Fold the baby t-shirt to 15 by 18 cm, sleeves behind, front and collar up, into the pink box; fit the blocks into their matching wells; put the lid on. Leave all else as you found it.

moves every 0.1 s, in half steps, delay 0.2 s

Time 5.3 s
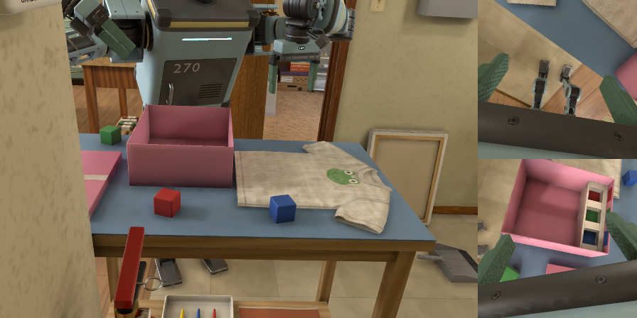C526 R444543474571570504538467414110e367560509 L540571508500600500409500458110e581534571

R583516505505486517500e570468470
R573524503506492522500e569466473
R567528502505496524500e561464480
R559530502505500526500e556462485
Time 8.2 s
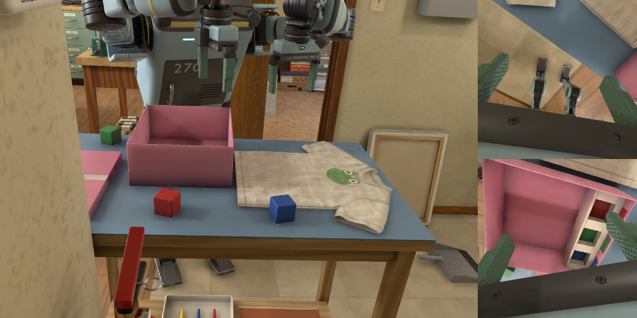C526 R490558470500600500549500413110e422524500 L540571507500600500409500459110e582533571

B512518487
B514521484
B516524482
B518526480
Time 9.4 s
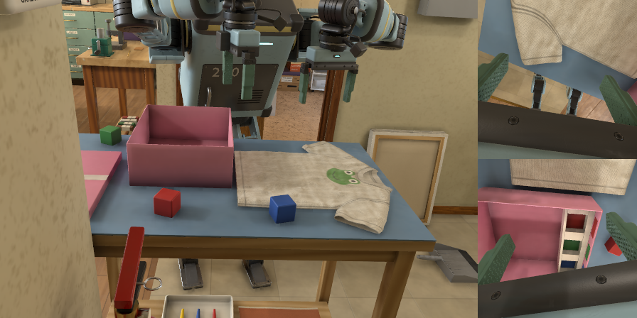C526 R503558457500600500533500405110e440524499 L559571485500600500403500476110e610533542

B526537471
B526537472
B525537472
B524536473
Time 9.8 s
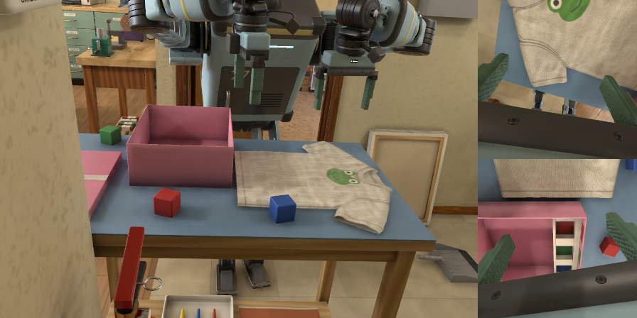C526 R508558451500600500524500403110e449524498 L566571473500600500401500485110e622533525

B523534474
B522532476
B521530477
B520528479
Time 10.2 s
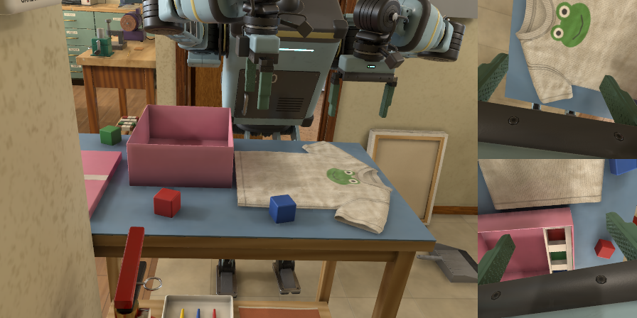C526 R512558444500600500516500401110e458524496 L572571462500600500400500493110e632533508

B517525481
B515523483
B513520485
B511517487
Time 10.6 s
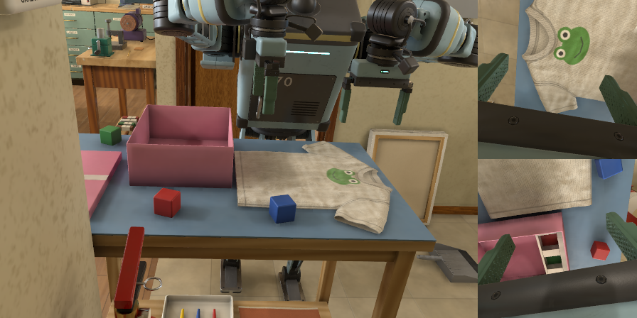C526 R515558438500600500510500400110e464524493 L576571452500600500400500499110e639533495

B509513490
B507509493
B504506495
hold
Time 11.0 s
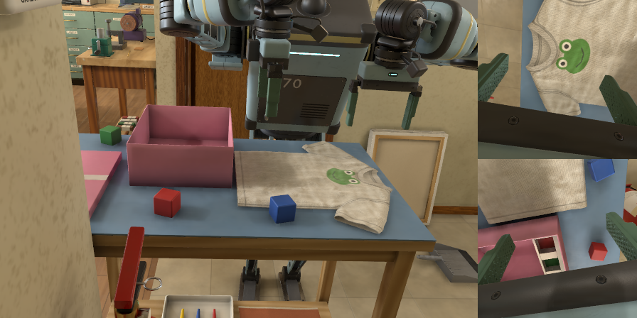C526 R517558435500600500506500400110e468524492 L578571447500600500400500503110e643533486

hold
hold
hold
hold
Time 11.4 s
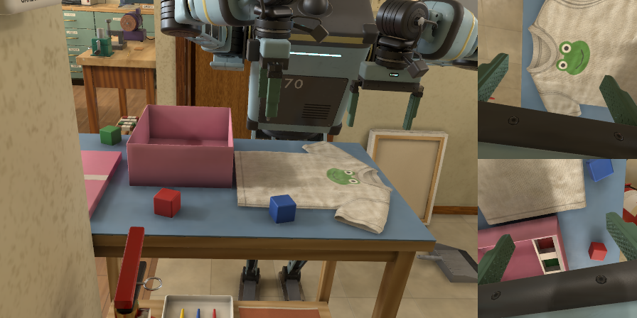C526 R517558435500600500506500400110e469524491 L578571446500600500400500503110e643533484

hold
hold
hold
R500506500500500500497 L500504498500506500497
R500514500500500500494 L501510496500514500494
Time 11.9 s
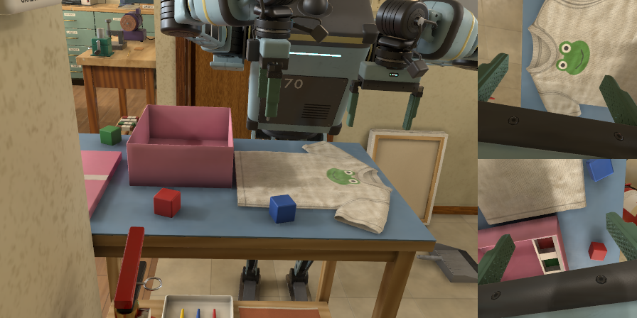C526 R517558435500600500506500400110e469524491 L578571446500600500400500503110e643533484

R498520498 L501514496500518500500
R498520498500500500496 L501514496500520500496
R498522500 L501514494500524500500
R498524500500500500495 L501514494500526500495
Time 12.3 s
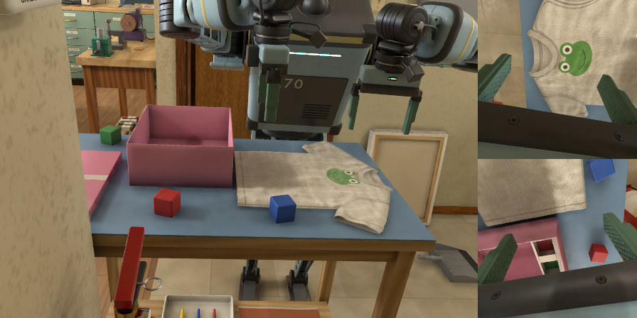C526 R516561434500600500506500400100e468525491 L578573445500600500401500514100e643535484

R498526498 L501518494500526500500
R498528498500500500495 L501520494500528500495
R498530500 L501520494500530500500
R498530500500500500494 L500520492500532500494
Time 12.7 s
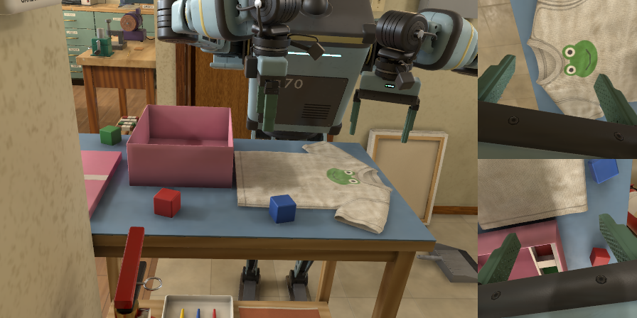C526 R516566434500600500506500400090e467528491 L579577444500600500406500533090e644537484

R498532498 L502520492500534500500
R498532498500500500494 L502522492500534500494
R498532498e496508499 L502522492500534500500e502508500
R498534498500500500494 L502524492500536500494e496504497
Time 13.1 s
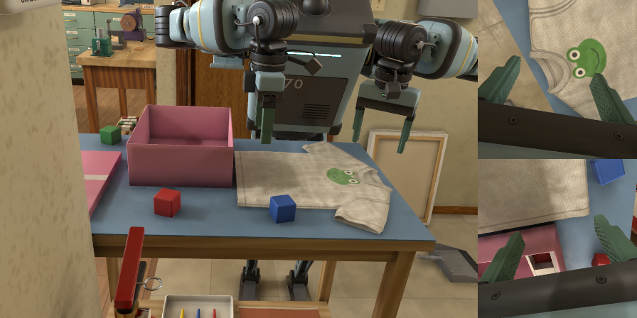C526 R516572434500600500506500400084e466532490 L579581443500600500415500553084e643540483

R498534498 L502522492500536500500
R498534500500502500494 L502522492500534500494
R498532498 L502522492500534500500
R498532498500500500495 L502524492500534500495
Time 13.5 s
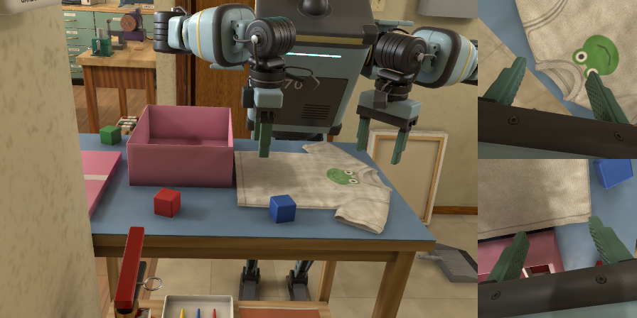C526 R515581433500600500505500400067e465535490 L579587441500600500435499576067e643542483

R498532500 L500522492500534500500
R498530500500500500495 L499520494500532500495
R498530498 L501520494498530500500
R498528498500500500496 L501520494498528500496
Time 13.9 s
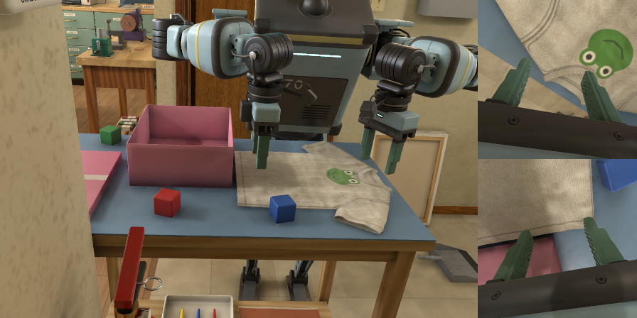C526 R515588433500600500505500400056e464538490 L579592439500600501457499590056e643545483

R500526498 L501518494500528500500
R500526500500500500497 L501516494500526500497
R498524498 L501516494500524500500e498500500
R498520498500500500497 L501514494500522500497
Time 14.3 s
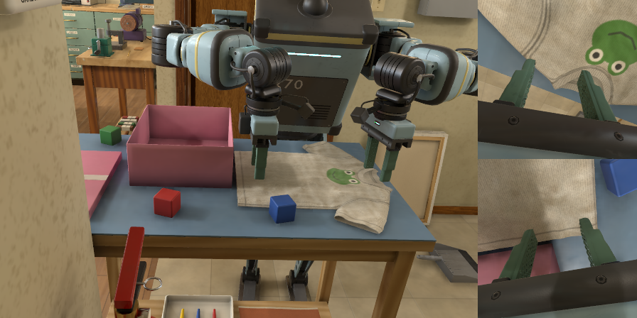C526 R515594432500600500505500400049e464542490 L580596438500600500477500597049e642547483

R500518500 L501510496500518500500
R500516500 L500512498500514500500
L500506498500508500500
R500502500 L500502498500504500500
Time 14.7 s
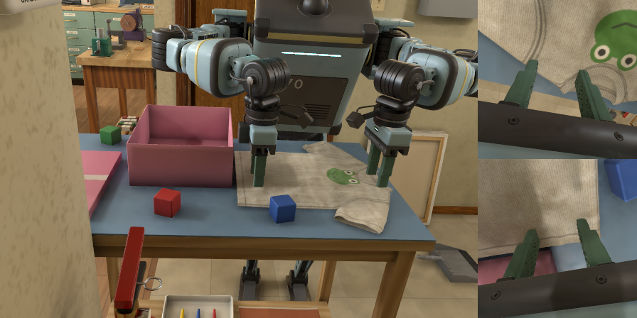C526 R515599432500600500505500400046e464544490 L580599437500600500493500600046e642548483

hold
hold
R498506500 L500506500
R498512498 L502512498
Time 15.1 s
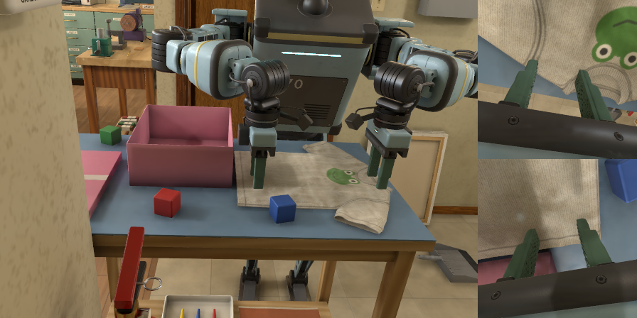C526 R515599432500600500505500400046e464545490 L580599436500600500496500600046e642548482

R498518498e502502498 L504518499
R498520498 L504520499
R498518498 L504518499
R500516500 L502514498
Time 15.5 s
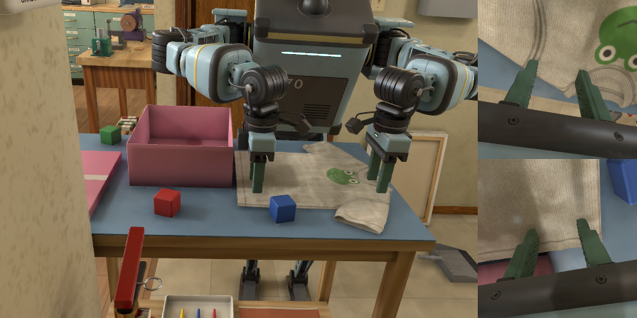C526 R514602432500600500505500400046e464545489 L580602436500600500496500600046e642550483

R500508500 L502508498
hold
L500500500
hold
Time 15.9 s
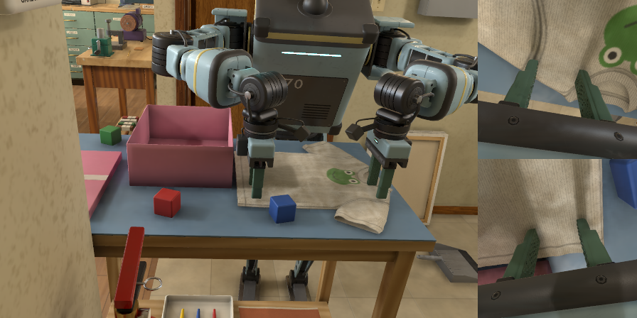C526 R514605432500600500505500400046e464547489 L581605436500600500496500600046e643551483

hold
R500502500 L500502500
R500504500 L500504500
L500504500
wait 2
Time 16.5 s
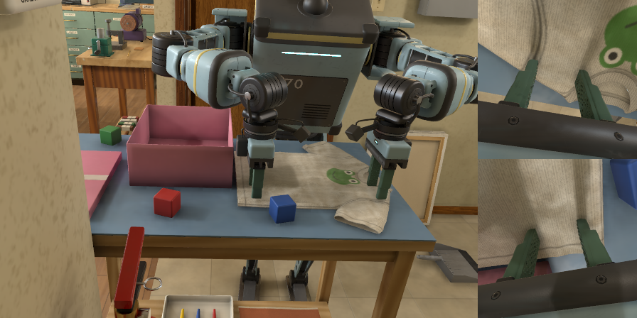C526 R514605432500600500505500400046e464547489 L581605436500600500496500600046e643552483

R500502500 L500502500
R500506500 L500504500
L500504500
hold
hold
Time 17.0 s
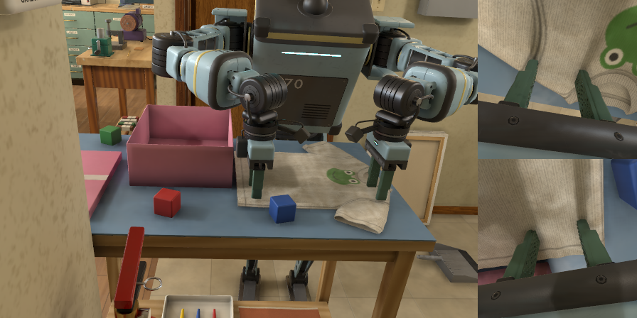C526 R514606432500600500505500400046e464547489 L581606436500600500496500600046e643552483

R500502500 L500502500
R500504500 L500504500
L500504500
hold
hold
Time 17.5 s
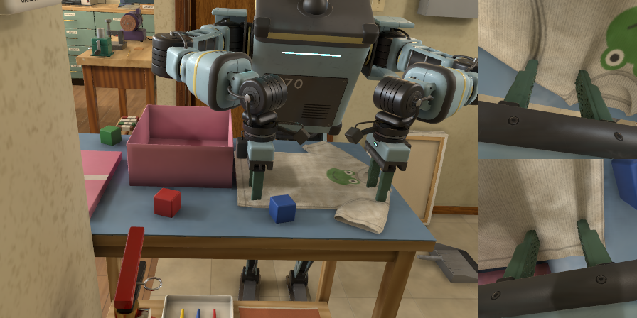C526 R514606432500600500505500400046e464548489 L581606436500600500496500600046e643552483

L500502500
L500504500
hold
hold
hold
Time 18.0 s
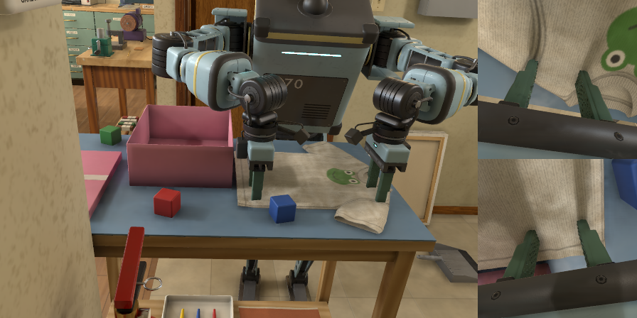C526 R514606432500600500505500400046e464548489 L581607436500600500496500600046e643553483

L500502500
L500504500
L500504500
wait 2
L500504500
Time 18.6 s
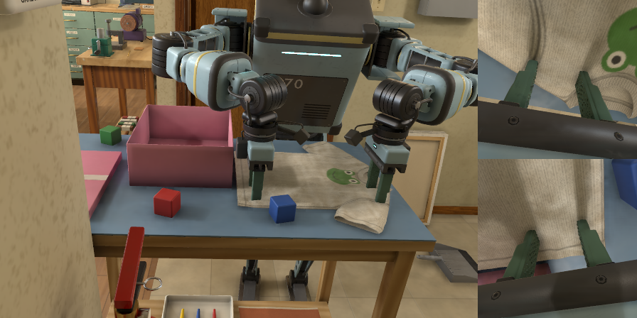C526 R514606432500600500505500400046e464548489 L581608436500600500496500600046e643553483

L500506500
hold
hold
R500504500
R500506500
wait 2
R500504500500500500493 L500504500500500500493
hold
L500504500500500500493
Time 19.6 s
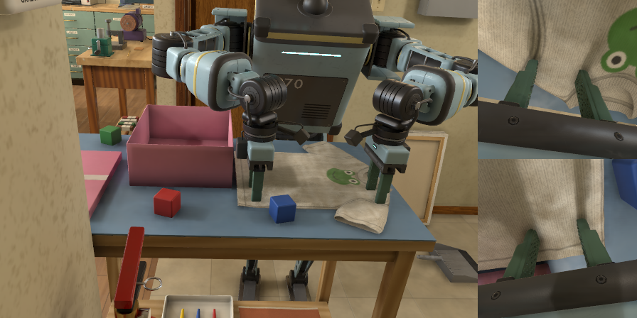C526 R514606432500600500505500400046e464548489 L581608436500600500496500600046e643553483

hold
R500504500502500500495 L500504498500500498495
hold
L500504500500500500500
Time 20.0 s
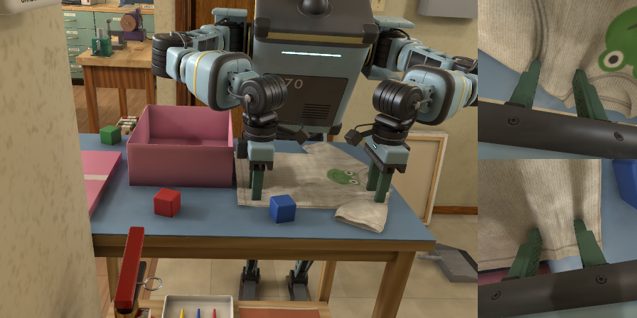C526 R514606432500600499505499400039e464548489 L581608436500600500496500600039e643553483

hold
R500504500500500500495 L500504500500500500495
hold
hold
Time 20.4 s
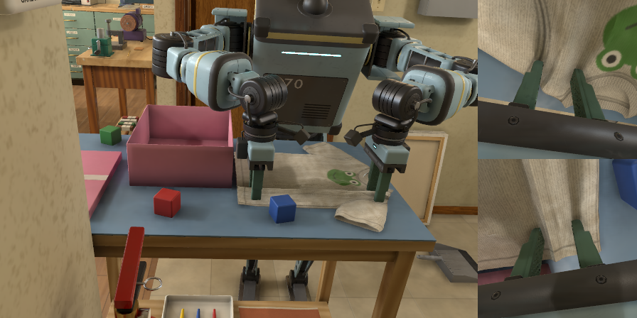C526 R514606432500600500505500400035e464548489 L581608436500600500496500600034e643553483

hold
R500504500500500500494 L500504498500500500495
hold
hold
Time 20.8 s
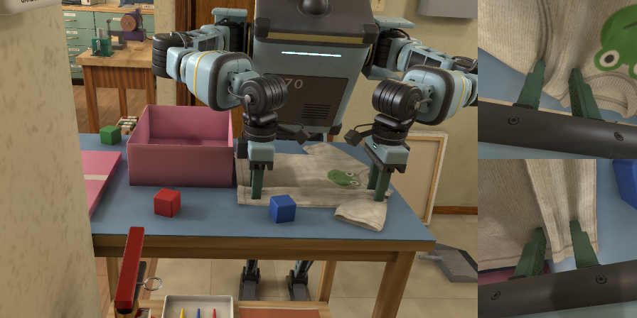C526 R514606432500600500505500400030e464548489 L581608436500600500496500600030e643553483

hold
R498504500500500500496 L500504500500500500495
hold
hold
hold
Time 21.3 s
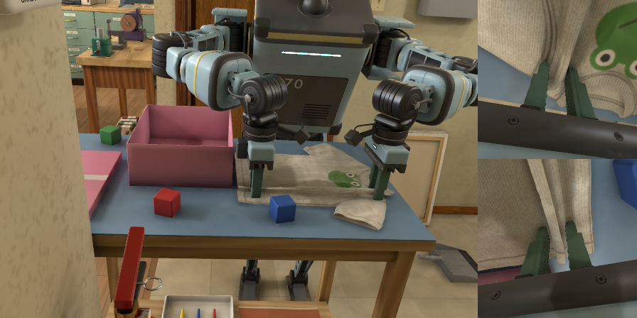C526 R514606432500600499505499400020e464548489 L581608436500600500496500600020e643553483

R500504498502502500494 L500504500500500500494
hold
R500504500500500500500
hold
R500504500500500500496 L500504498500500500496
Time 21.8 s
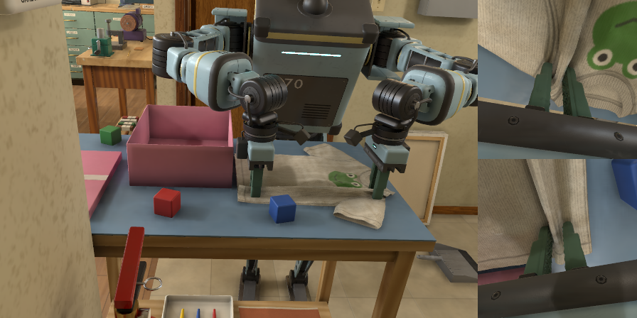C526 R514606432500600500504500400014e464548489 L581608436500600500496500600014e643553483

hold
hold
hold
R500504500500500500495 L500504500500500498495
R500504500500500500495 L500504500500500498495
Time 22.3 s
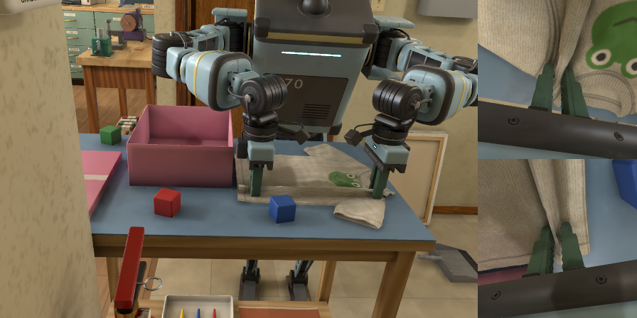C526 R514606432500600500505500400011e464548489 L581608436500600500496500600011e643553483

hold
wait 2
R498504500502500500490 L500504500500500500490
hold
hold
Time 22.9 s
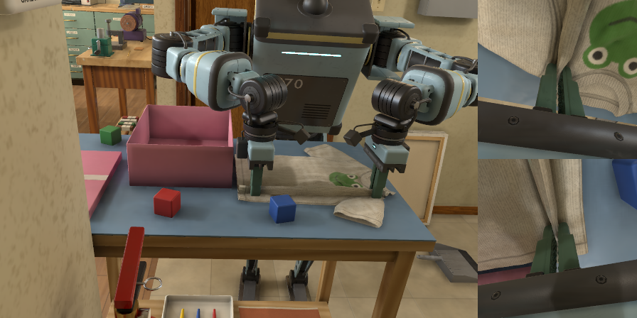C526 R514606432500600499505499400005e464548489 L581608436500600500496500600005e642553483

R500504500500500500500
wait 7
R498502500
R500494502 L502494502
R499484504 L501484504
R498474508 L500476508
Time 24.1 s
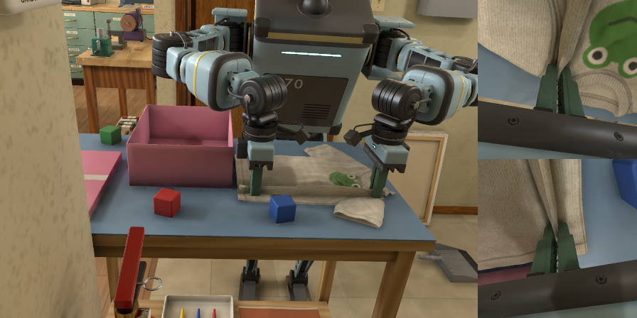C526 R514606432500600500505500400004e464548489 L581608436500600500496500600004e643553483

R498470512 L500472512
R499468514 L499468514
R499466516 L499466516
R498464520e486476507 L498464518e511476504
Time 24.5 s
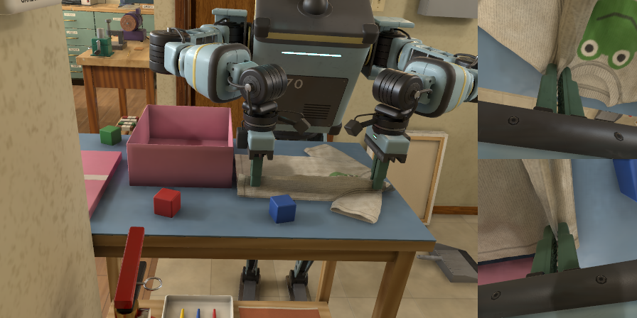C526 R514602433500600500505500400004e462546490 L581603438500600500496500600004e644551483

R497464522e483474511 L499464522
R499462524 L499462526
R499462526 L498462528502500500500
R498464530 L500464531
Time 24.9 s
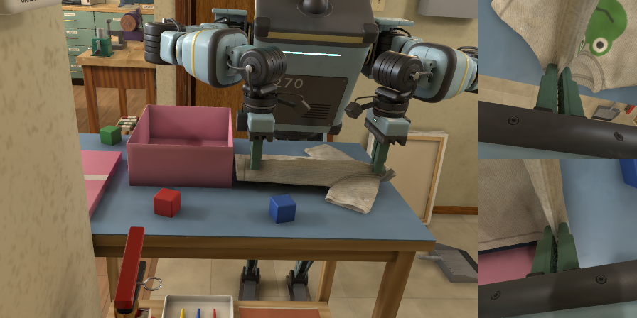C526 R514593438500600500505500400004e459541492 L581594443500600499496501600004e646546484

R497464532 L499464533
R499466535 L497466536
R499468536 L499468536
R497470536 L499472535
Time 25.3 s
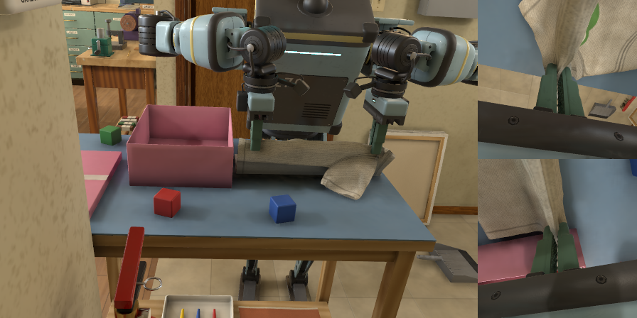C526 R513585445500600500505500400004e455537494 L580586450500600500495500600004e648543485

R497474534 L499474535
R497478532 L497478534
R497480532e487484512 L498480530
R498484528 L501484527
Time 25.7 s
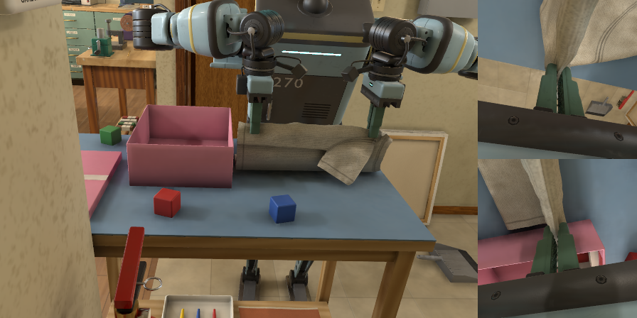C526 R513579453500600500505500400004e451535497 L580580457500600500495500600004e650540486

R499488524 L501486525
R499492514 L499492514
R499498504
hold
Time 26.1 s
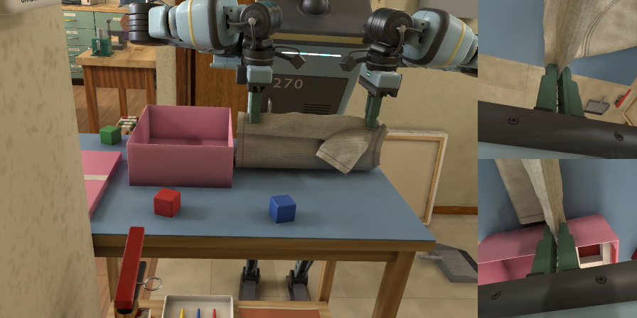C526 R513575459500600500505500400004e449532499 L580576463500600500495500600004e651538486

hold
hold
hold
hold
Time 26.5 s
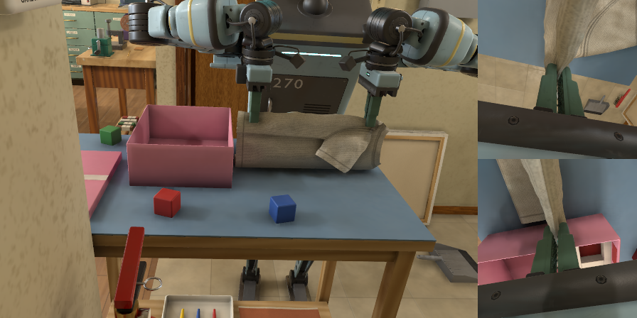C526 R513575459500600500505500400004e449532499 L580576463500600500495500600004e651538486

hold
hold
hold
hold
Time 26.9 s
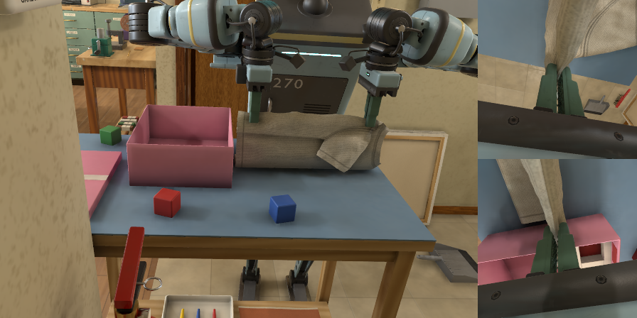C526 R513575459500600500505500400004e449532499 L580577463500600500495500600004e651538486

hold
hold
hold
R499502494 L501502494
R500506488504500501500 L500506490502500500500e498496500
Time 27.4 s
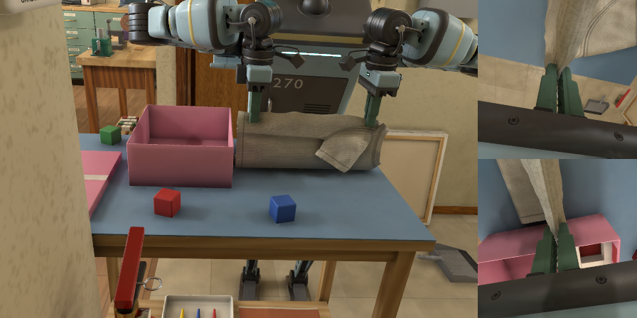C526 R513575459500600500505500400004e449532499 L580577463500600500496500600004e651538486

R501510486506500501500 L501510486506500501500
R501510484506500501500 L502510482506500501500
R502510482504500501500 L502510482506500499500
R500512482506500501500 L502512482506500499500
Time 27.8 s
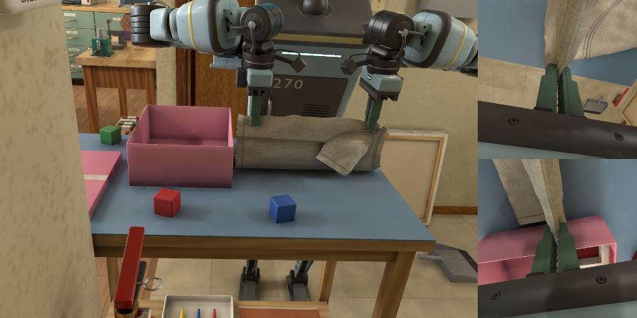C526 R513577456500600503505503400004e450533498 L580578461500600503495497600004e651538486

R500514480506500499500 L500514480506500499500
R503516478506500499500 L501516478506500501500
R501518478508500502500 L501516478508500502500
R503518478510500502500 L503518478508500500500
